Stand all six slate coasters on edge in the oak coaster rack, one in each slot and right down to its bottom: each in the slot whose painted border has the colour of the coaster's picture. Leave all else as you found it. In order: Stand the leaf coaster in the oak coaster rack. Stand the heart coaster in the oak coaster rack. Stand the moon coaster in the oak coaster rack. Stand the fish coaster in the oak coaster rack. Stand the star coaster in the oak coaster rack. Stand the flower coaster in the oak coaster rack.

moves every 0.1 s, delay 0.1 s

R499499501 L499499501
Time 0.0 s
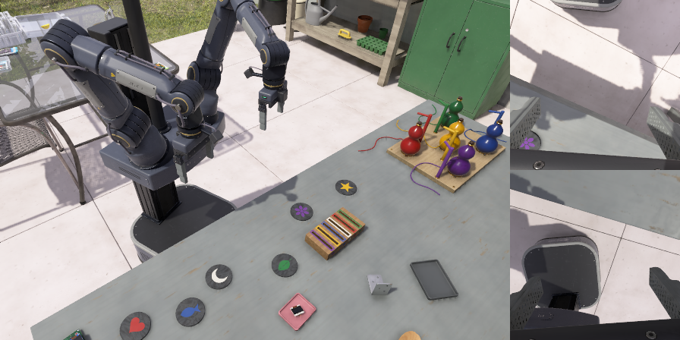C543 R462665430500600500449500414110e390583451 L517665492500600500552500586110e484585560

B501499497
B503497488
B507495475
B510492463
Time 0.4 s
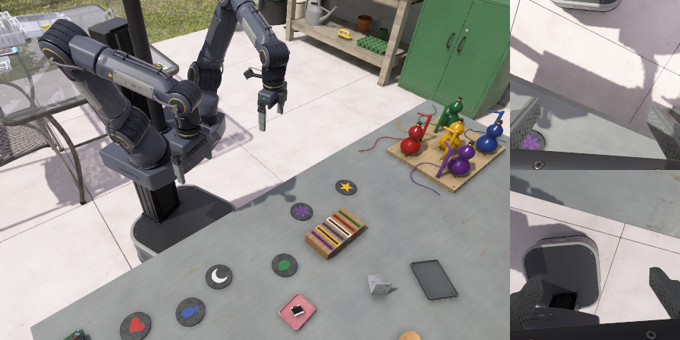C543 R459664426500600500446500416110e388583450 L516665487500600500555500584110e486585556

B514489451
R499500500 L499500500 B516487441
B517485434
B519483428
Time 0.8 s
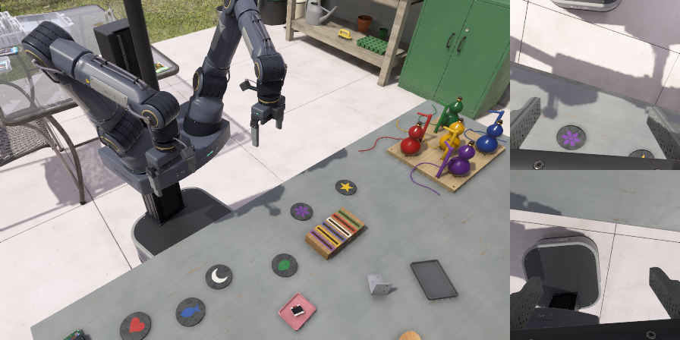C543 R444665412500600500432500426110e378583448 L511666462500600500568500574110e492585535

B520482424
B520483423
B520483423
B520483424
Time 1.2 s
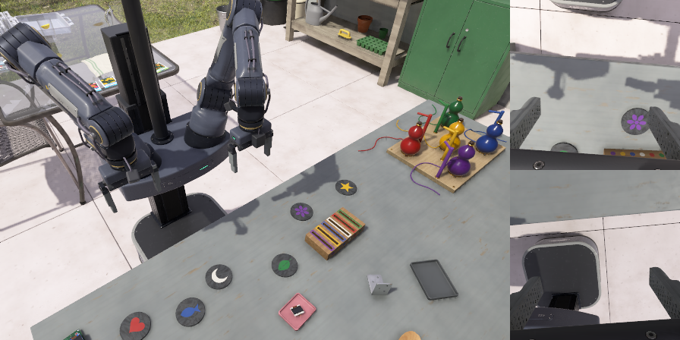C543 R419665397500600500417500444110e363583447 L496665431500600500583500556110e494585506

B519483429
B517486438
B515488445
B512490457
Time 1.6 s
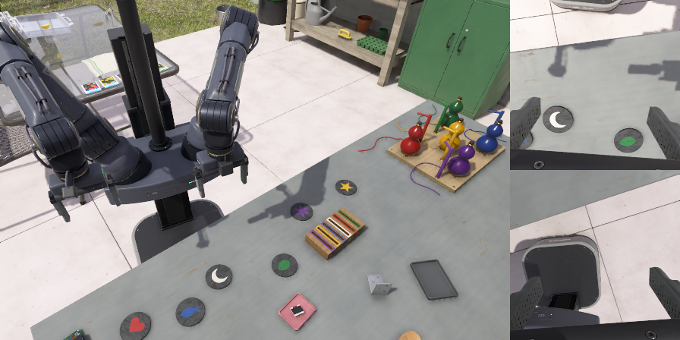C543 R396665389500600500408500461110e351583448 L478666407500600501592500539110e491585481

B509493468
B505496480
hold
hold
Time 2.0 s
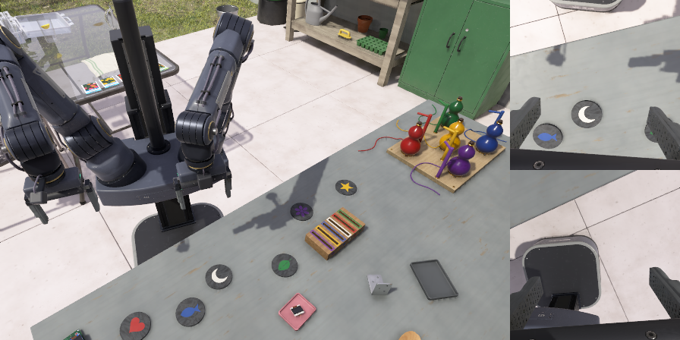C543 R388665387500600500406500467110e347583450 L471665400500600500594500533110e489585473

hold
hold
hold
hold
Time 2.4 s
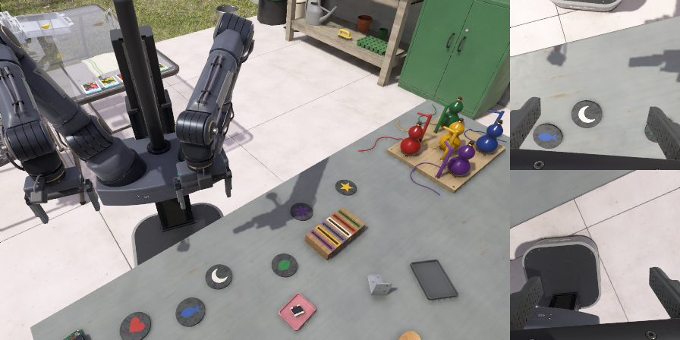C543 R388665387500600500406500467110e347583449 L471665400500600500594500533110e489585473

L509503499498505499482
L518507497496510499500
L529513495495514499500
L537516493494516499500
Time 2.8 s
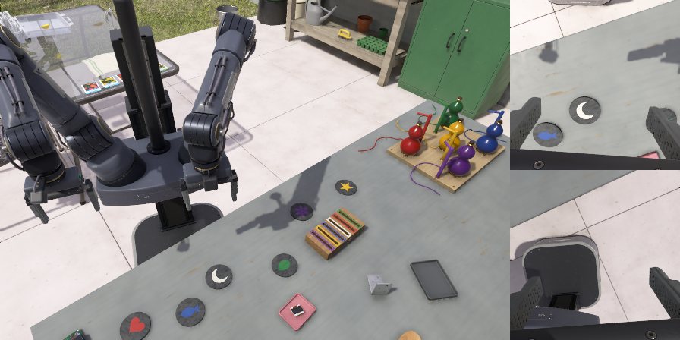C543 R388665387500600500406500466110e347583449 L478669398501600496598500521095e491585474

L541518493493517499500
L540518492493518499500
L539519492493518500500
L539520492493518500500
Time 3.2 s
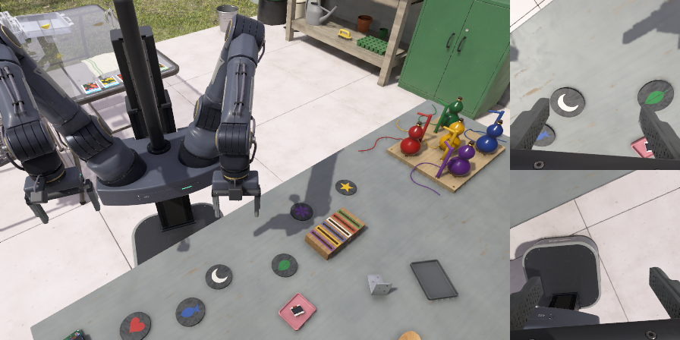C543 R388665387500600500406500466110e347583449 L495677395499599486600500494092e498587475

L539521492493518501500
L539522491493518501500
L538522490493518501500
L537523490493519502500
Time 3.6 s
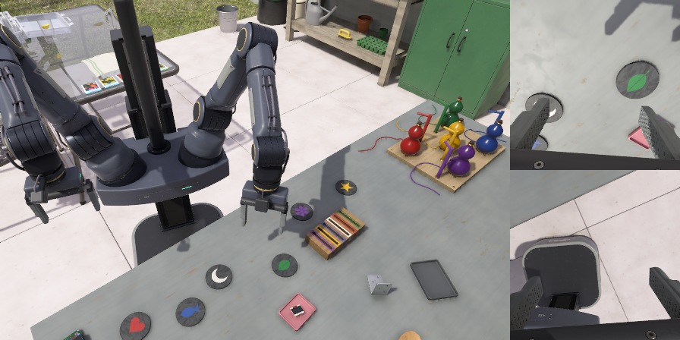C543 R389665387500600500406500466110e347583450 L512687391492597477595500468092e507593472

L534525490493518503500
L532527489493518503500
L525527489494516502500
L518525490495514502500
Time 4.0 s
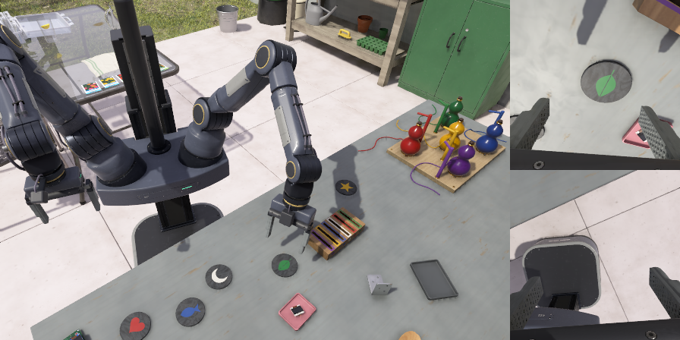C543 R389665387500600500406500466110e347583450 L526698386481594472583500445092e519604468

L508518493497510502500
L501512495498507502500
L498505498
L499501500499501500500
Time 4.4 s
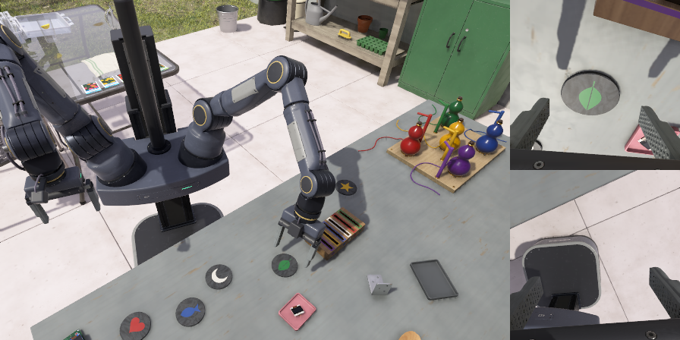C543 R389665387500600500406500466110e347583450 L528704383475593471577500436092e524610466

hold
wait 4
L498498501
hold
hold
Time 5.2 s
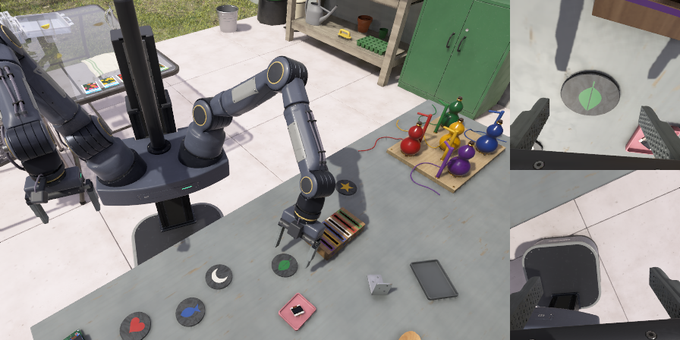C543 R389665387500600500406500466110e347583450 L527704383476593471576500436092e524610466

hold
L495507497495500504500
L491514494491500508500
L491517495490500509500
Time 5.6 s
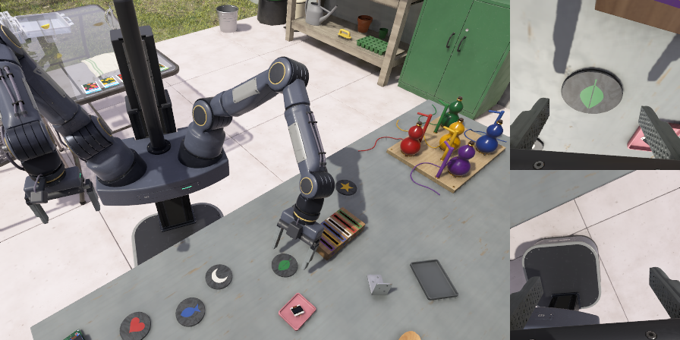C543 R389665387500600500406500466110e347583450 L526707382470589465576500435092e527613467

L492514496490500508500
L494509497493500506500
L497504499496500503473
L499502500
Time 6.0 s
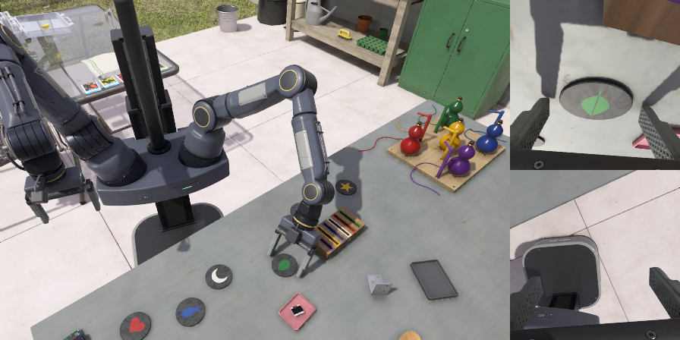C543 R389665387500600500406500466110e347583450 L523712380463582456576500435092e533619469

hold
hold
hold
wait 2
L500493501504501496500
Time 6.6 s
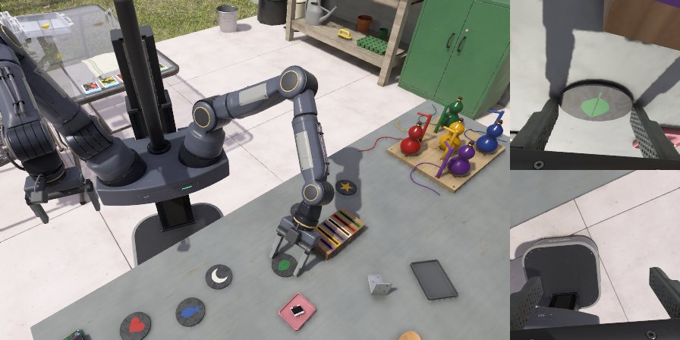C543 R389665387500600500406500466110e347583450 L523712380463582456576500435074e533619470

L501485502508501493500
L505476504511502490500
L510472508514502488500
L515471511515502487500
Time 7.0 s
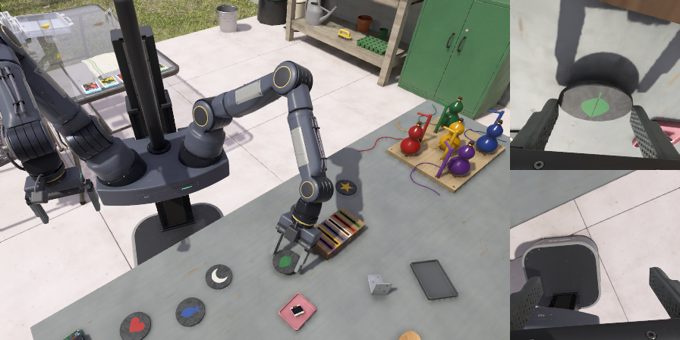C543 R389665387500600500406500466110e347583450 L525705382472590468575500434074e524611465

L518473513515502486500
L521477515515502486500
L523480516514502486500
L525483518514502486500
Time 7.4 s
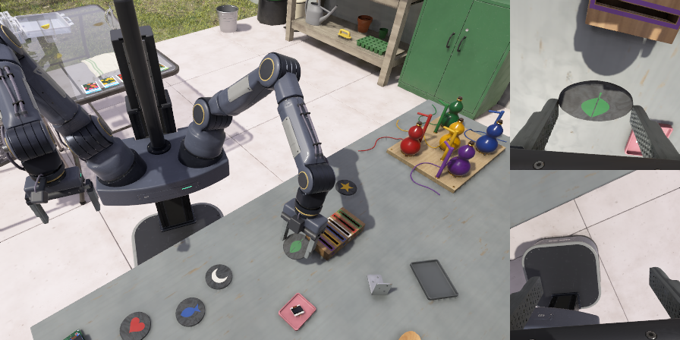C543 R389665387500600500406500466110e347583450 L533695387490599489573500432074e517605462

L526484519515502486500
L526486519515502485500
L526488519514503485500
L526490519514503486500
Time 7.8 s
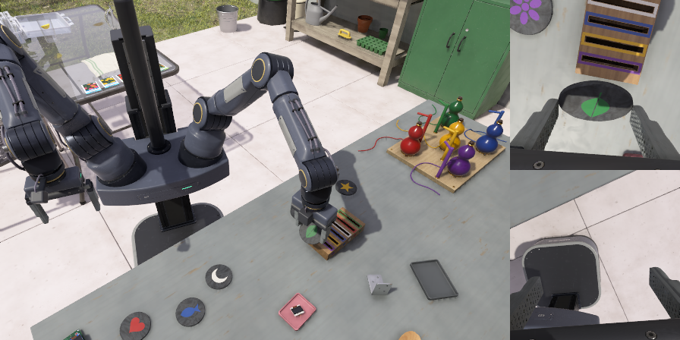C543 R389665387500600500406500466110e347583450 L544689395511599510571500429074e512604458

L527491520514502486500
L527493520514502485500
L528494520513502485500
L529496520513502485500
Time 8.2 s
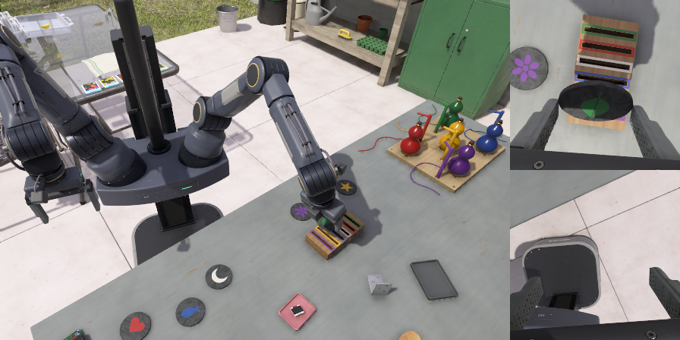C543 R389665387500600500406500466110e347583450 L556685403531590529568500427074e510605454

L529498521513502485500
L528501521514503485500
L526504520513503485500
L523508517511502486500
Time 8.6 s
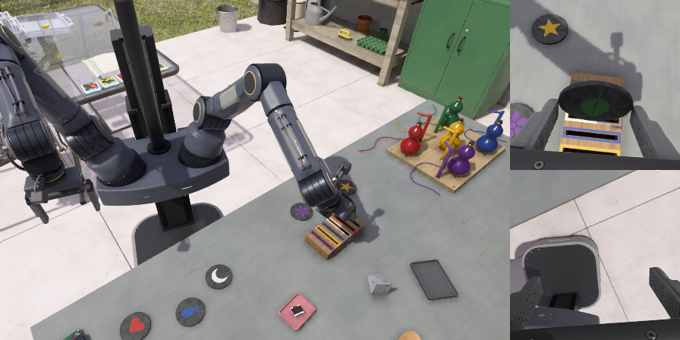C543 R389665387500600500406500466110e347583450 L569685412551574544566500424074e508608449

L518510513509501488500
L511511509507501491500
L505508505505501494500
L501503503
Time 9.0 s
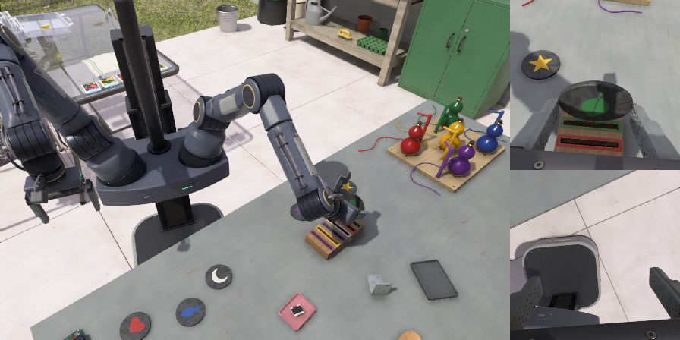C543 R389665387500600500406500466110e347583450 L575690416562559552564500423074e508613444

hold
L500499501500500500500
hold
L499501501
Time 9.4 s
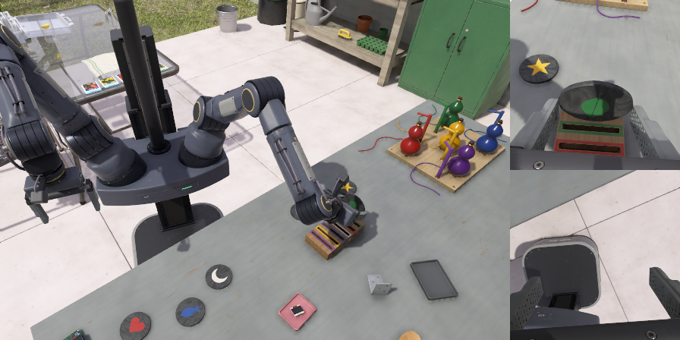C543 R389665387500600500406500466110e347583450 L576690417563557552564500423074e508613444

L499506501
L499511501
L499514501
L499514501
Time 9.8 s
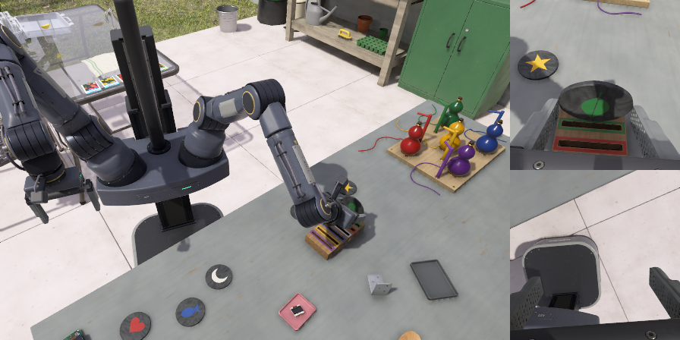C543 R389665387500600500406500466110e347583450 L576695417563557553564500423074e508615442

L499511501
L499508501
L500504501
L500501501
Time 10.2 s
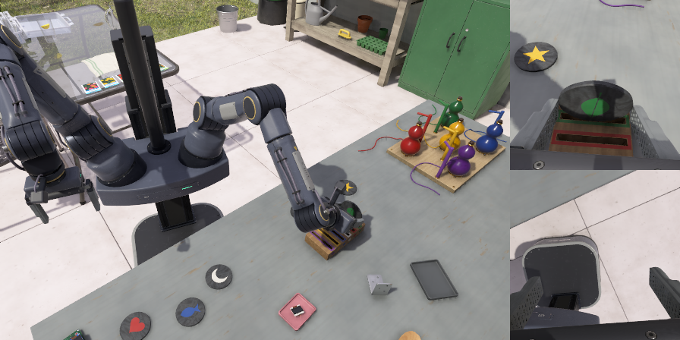C543 R389665387500600500406500466110e347583450 L576699417563557552564500423074e509617441

hold
hold
L499504500
L499510500
L500512501
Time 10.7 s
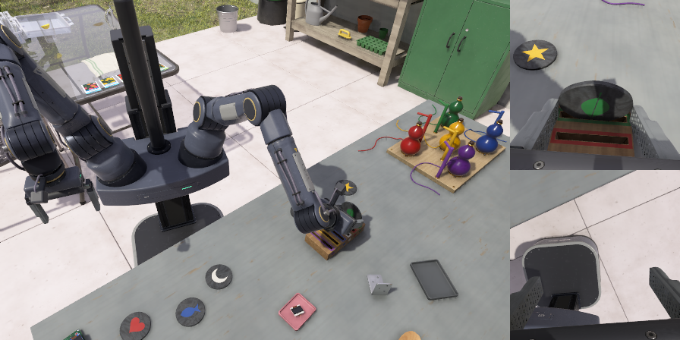C543 R389665387500600500406500466110e347583450 L575701417563557552564500423074e509619440

L500509501500500500518
L499505501
hold
hold
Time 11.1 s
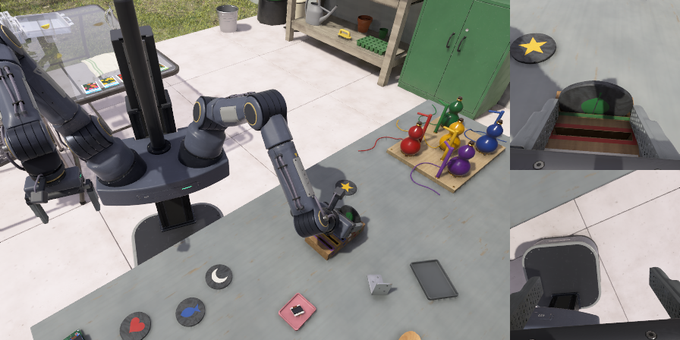C543 R389665387500600500406500466110e347583450 L575703417563557553564500423085e509620439

hold
hold
hold
hold
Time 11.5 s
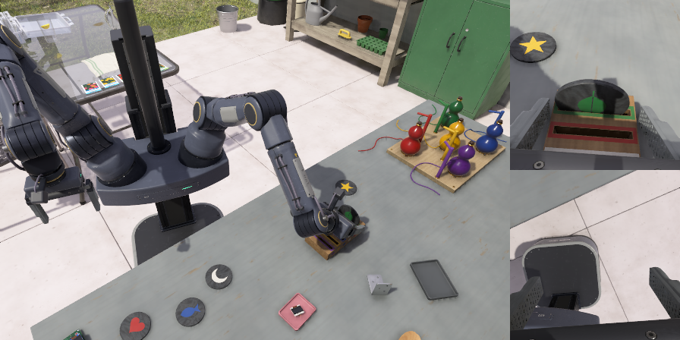C543 R389665387500600500406500466110e347583450 L575704417563557553564500423092e509620439

hold
R491502506500504500500 L492492495498500503500
R481506512500509500500 L482485489496500506500
R469509518500514500500 L468482482493500508500
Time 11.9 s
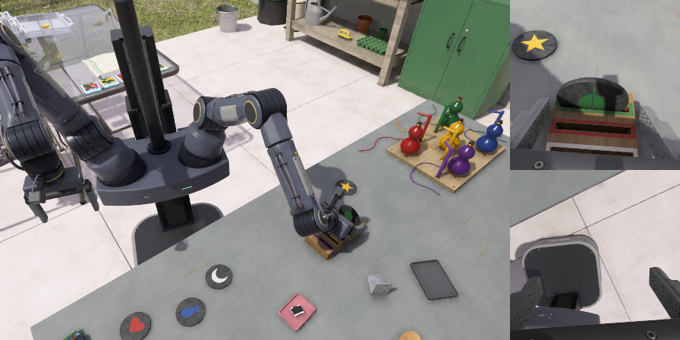C543 R385666389500600500404500472110e345583453 L572701414561561551564501423092e508617441

R462511522500516500500 L457484477492500509500
R457513525500518500500 L450486473492500510500e491486506
R458513524500518500500 L449490474492500510500
R458513525500518500500 L450492475491500511500
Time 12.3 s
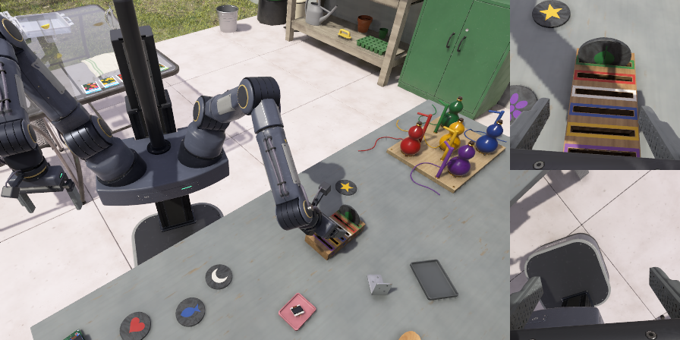C543 R368671399500600500400500498110e340584466 L552695403551575542564500423092e504611443

R458513525500517500500 L449493475491500511500
R458513525500517500500 L450495475492500510500
R459513525500517501500 L449496474492500510500
R459513525500517501500 L450497475492500510500
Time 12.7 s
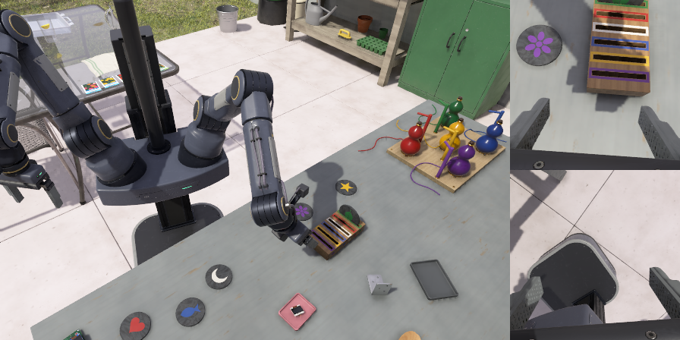C543 R350677409500600500403500523110e339586480 L530693392539586532564500423092e500608443

R459512524500517500500 L450497475491500511500
R463511522500516500500 L449498475491499511500
R470509519500514501500 L449499475492499510500
R478507514500510501500 L449500475492500510500
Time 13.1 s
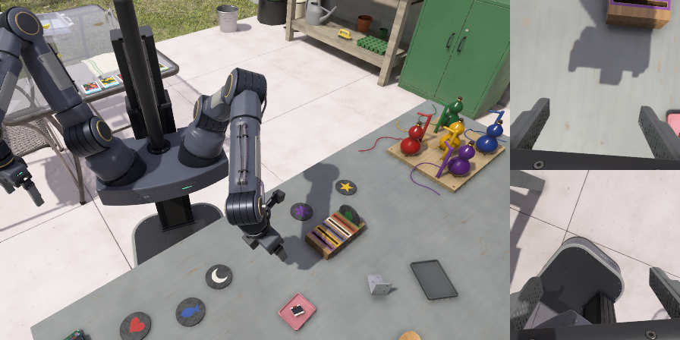C543 R334682418501600500411501546110e342586487 L509692381525594521564500423092e496608441

R486504509500507501500 L449501475491500511500
R493501505 L449501476491500511500
L449501475491500511500
L450502475491500510500
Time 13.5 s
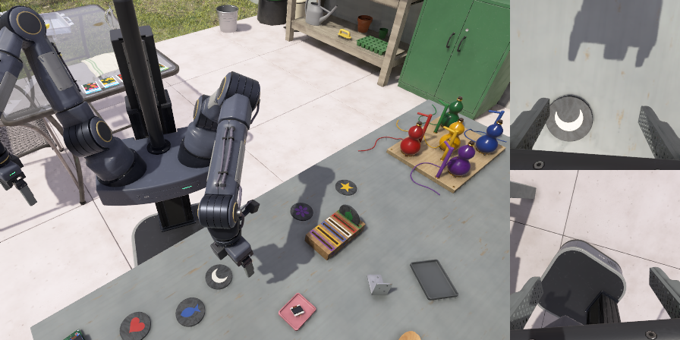C543 R330684420500600500414500551110e343586487 L487693370510599509564500423092e492609438

L449502475491500510500
L450503476491500510500
L451504476491500510500
L449505476491500511500
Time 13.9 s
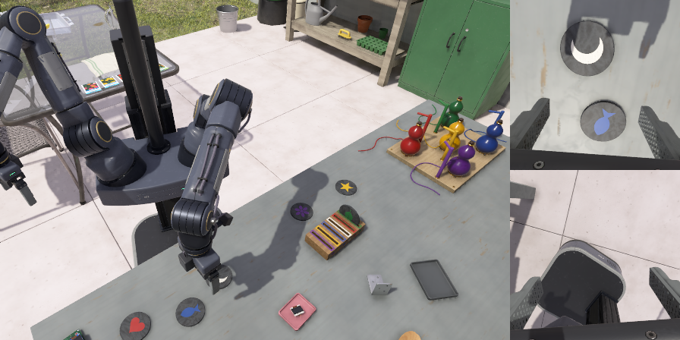C543 R330684420500600500414500551110e343586487 L465695358496600496564500423092e486613433

L451506476492500511500
L451508476491500511500
L453510476491500510500
L458511479492500509500
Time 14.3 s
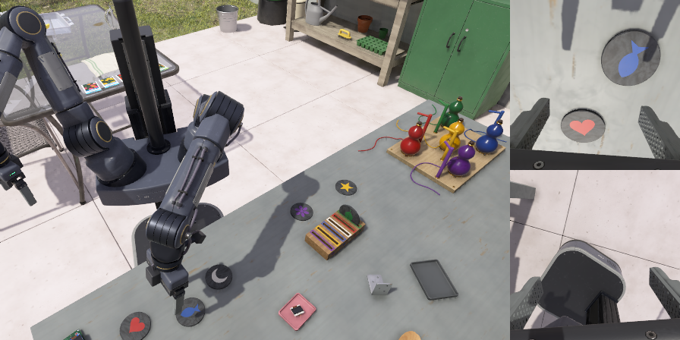C543 R330684420500600500414500551110e343586487 L444698347480597484564500423092e481619427

L466512482493500508500
L476511488494500506500
L488508493496500504500
L495505498
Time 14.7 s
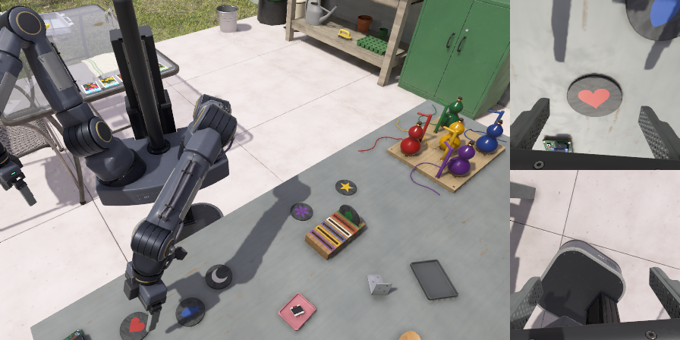C543 R330684420500600500414500551110e343586487 L433703341472593477564500423092e478624424

L500501500499500501500
hold
L501499501
hold
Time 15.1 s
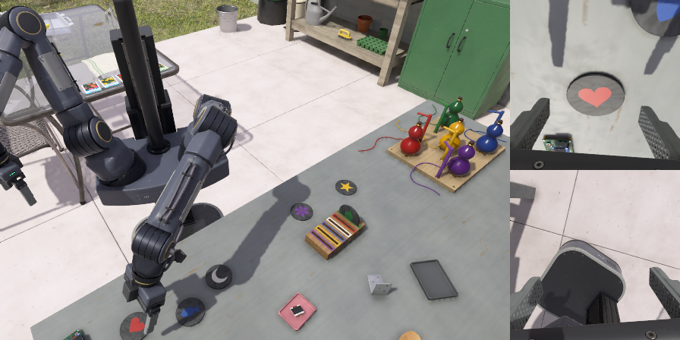C543 R330684420500600500414500551110e343586487 L432704341471593476564500423092e478624424

hold
L501499502
R501499502 L502499502
hold
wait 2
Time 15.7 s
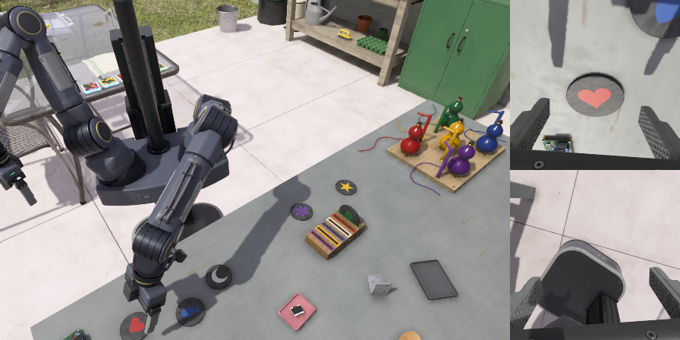C543 R330684420500600500414500551110e343586488 L433704341471593476564500423092e478624424

L496507497496500505500
L491515492492500510500
L491517492491501512500
L493514493491501510500
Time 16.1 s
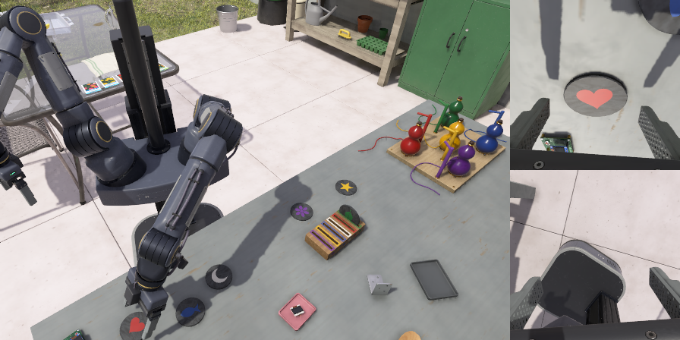C543 R330684420500600500414500551110e343586488 L430709338461587468564500423092e483628423

L496510497494500507500
L498505499497500503473
L500502500499500501500
L499501501
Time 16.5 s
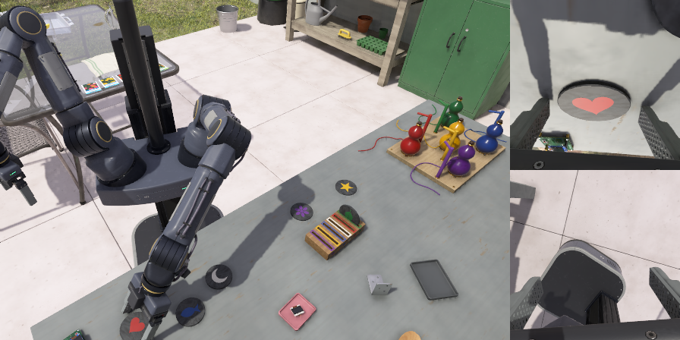C543 R330684420500600500414500551110e343586488 L429712337456582464564500423086e486631422

hold
hold
hold
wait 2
L505489503502500497500
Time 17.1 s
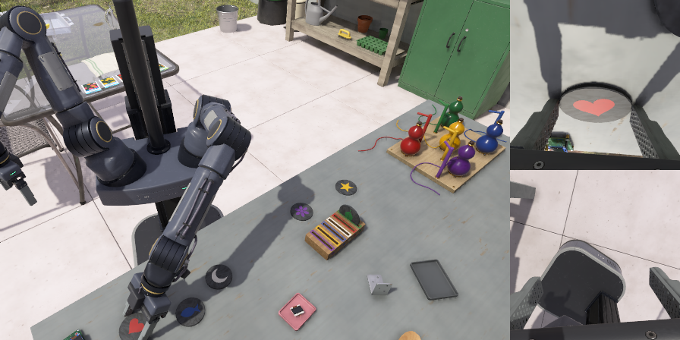C543 R330684420500600500414500551110e343586488 L428712337456582463564500423074e486631422

L511477507505500494500e497485506
L524468513507500491500
L538468520509500489500
L546472524510500488500
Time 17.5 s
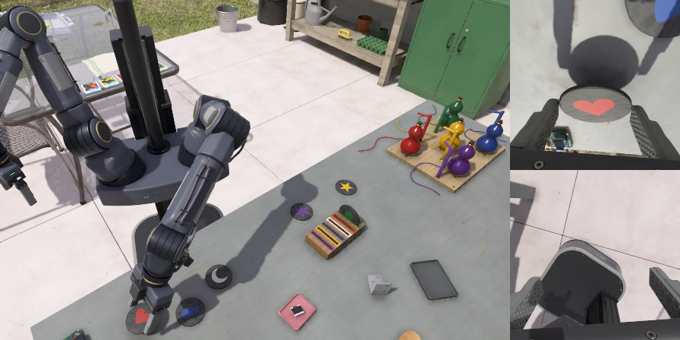C543 R330684420500600500414500551110e343586488 L438701342466590472564500423074e487622427

L549476526511500487500
L551481527511500487500
L551483527510500488500
L553486528510500488500
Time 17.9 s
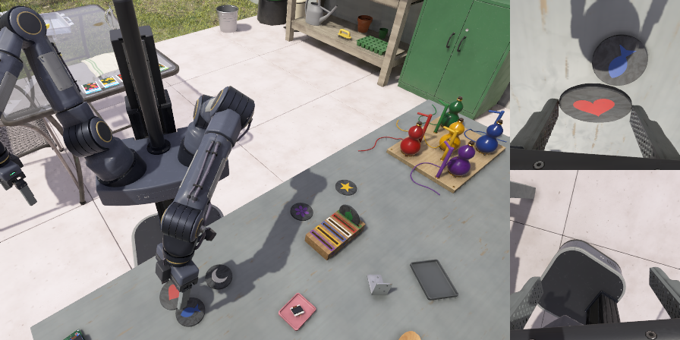C543 R330684420500600500414500551110e343586488 L458693353483597486564500423074e490614434

L554487528510500488500
L553489528510500488500
L553490529511500487500
L552491528511500487500
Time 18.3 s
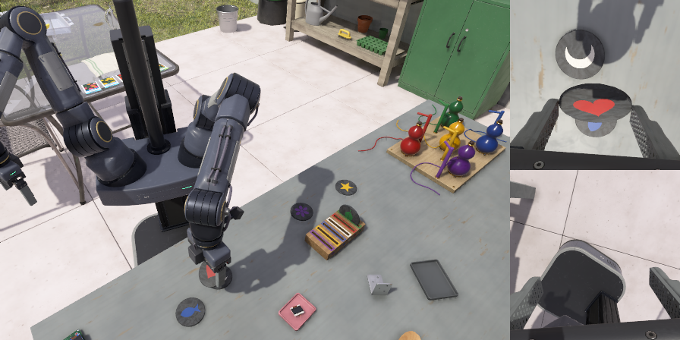C543 R330684421500600500414500551110e343586488 L480688365500600500564500423074e493609439

L554491529511500487500
L554493529510500488500
L554494529510500488500
L553495528510500487500
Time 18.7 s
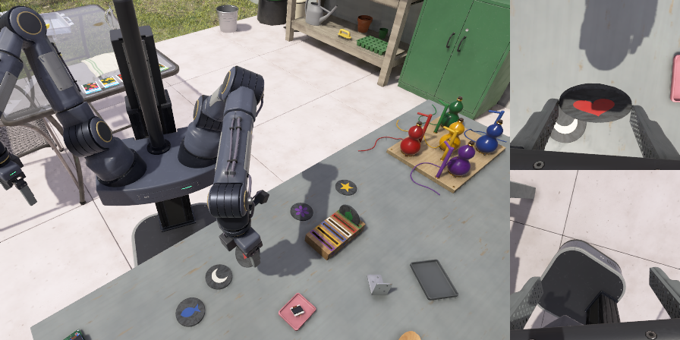C543 R330684421500600500414500551110e343586488 L503685377518597515564500423074e496606443

L553495528510500487500
L553496529510500488500
L553497529510500488500
L553497529510500487500
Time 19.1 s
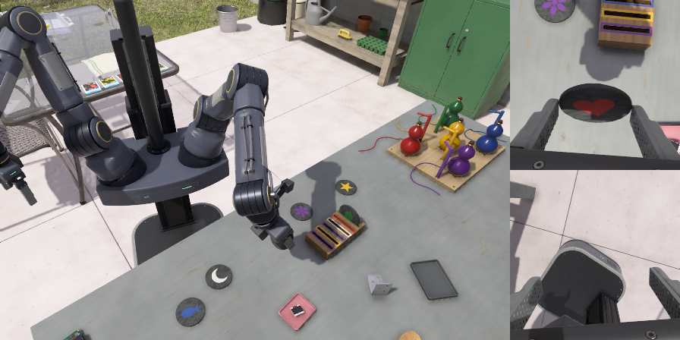C543 R330683421500600500414500551110e343586488 L525684388534589529564500423074e499605445

L553498529510500487500
L554500529510500488500e511505501
L554502529510500488500e512507500
L553503529510500487500e511509499
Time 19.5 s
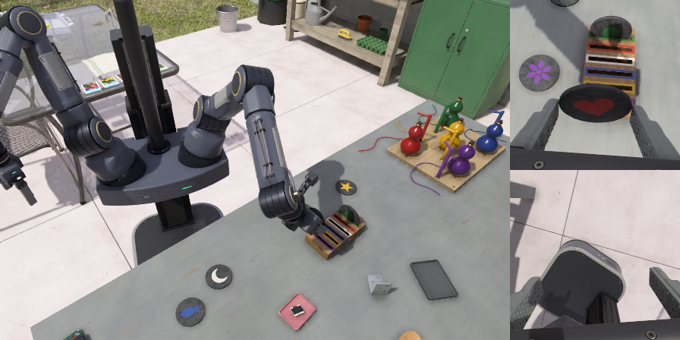C543 R330683421500600500414500551110e343586487 L548684401549576542564501423074e503607446

L550505528510500487500
L544508525509500489500
L537511521508501491500
L525511514505501493500
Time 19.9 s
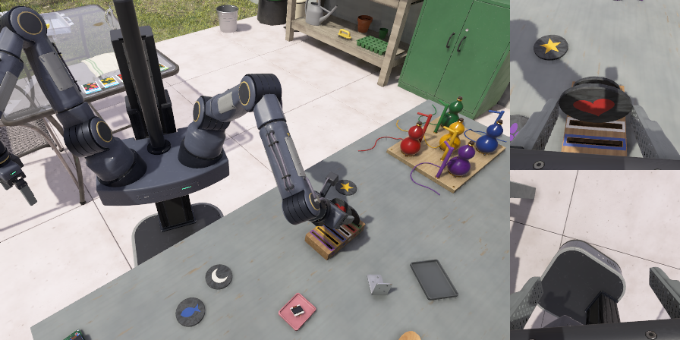C543 R330683420500600500414500551110e343586488 L568688411561561551564501423074e507612444

L513510509503500495500
L505505504
L501501501501500499500
hold
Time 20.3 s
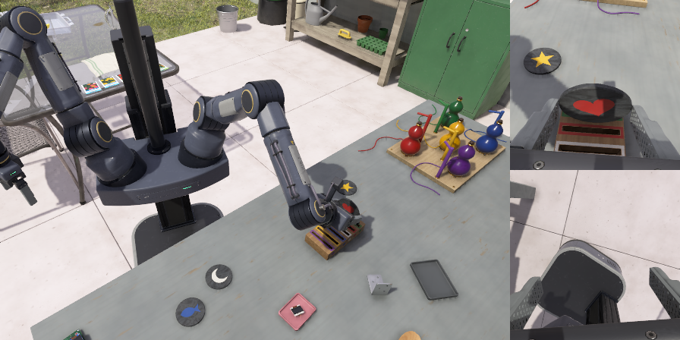C543 R330683421500600500414500551110e343586488 L571690413563557553564500423074e507615442

hold
L499499501
L499500501
L499504500
L498508500499500500500
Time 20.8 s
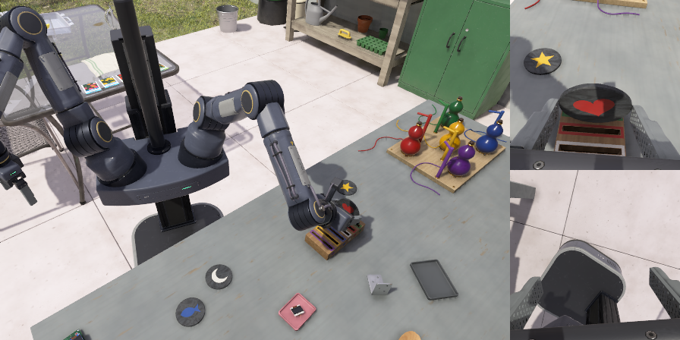C543 R330683421500600500414500551110e343586488 L571691413563556553564500423074e507615442

L498511500
L499512501
L500512501
L500509501
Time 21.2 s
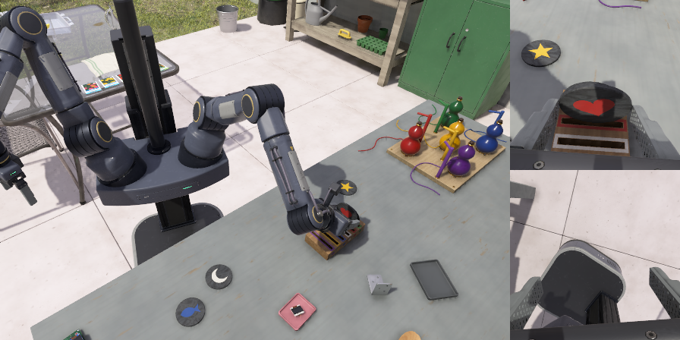C543 R330683421500600500414500551110e343586488 L571696413563557553564500423074e508617440

L500504501
L499501501
hold
hold
hold
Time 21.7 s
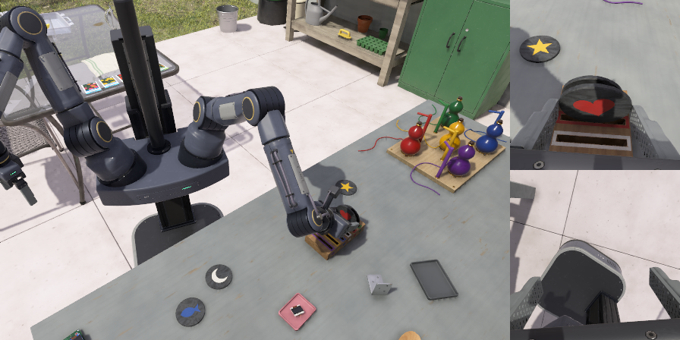C543 R330683421500600500414500551110e343586488 L571698413563557553564500423074e508618440

L500499501
L500502501
L500507501
L500511501
L500511501
